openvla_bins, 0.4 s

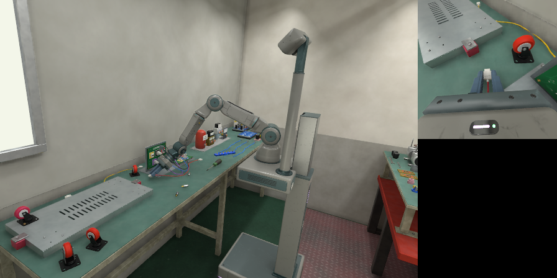R -338 208 1463, -70 67 -22, -52 -27 81, 18. Base. Camera 658, 6 -96 -28

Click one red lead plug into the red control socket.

140 62 113 129 135 126 0 128 128 128
